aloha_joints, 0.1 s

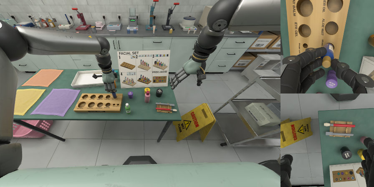R joints -41 139 51 110 -74 32 61, 496 -260 255, 0 0 -100, 0 100 0, 126, tips 0 -75 145, 23 74 147, 0 74 147, -23 74 147. L joints 114 22 -128 83 -67 29 -31, 590 185 121, -8 0 -100, 100 0 -8, 12, tips 0 15 145, 23 -10 146, 0 -15 147, -23 -10 146. Torso joints 712. Base. Camera 133 -3 614, 64 -1 -77, -2 -100 0
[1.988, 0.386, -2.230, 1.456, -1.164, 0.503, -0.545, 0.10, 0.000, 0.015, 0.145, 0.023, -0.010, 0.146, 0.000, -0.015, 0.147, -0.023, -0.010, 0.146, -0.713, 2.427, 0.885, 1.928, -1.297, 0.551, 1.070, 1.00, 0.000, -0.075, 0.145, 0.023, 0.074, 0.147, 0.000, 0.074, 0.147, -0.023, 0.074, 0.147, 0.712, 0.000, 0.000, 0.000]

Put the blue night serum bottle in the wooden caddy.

[1.990, 0.403, -2.222, 1.490, -1.150, 0.465, -0.523, 0.00, 0.000, 0.010, 0.143, 0.023, -0.011, 0.146, 0.000, -0.009, 0.145, -0.023, -0.011, 0.146, -0.713, 2.428, 0.884, 1.927, -1.297, 0.551, 1.069, 1.00, 0.000, -0.075, 0.145, 0.023, 0.074, 0.147, 0.000, 0.074, 0.147, -0.023, 0.074, 0.147, 0.712, 0.000, 0.000, 0.000]
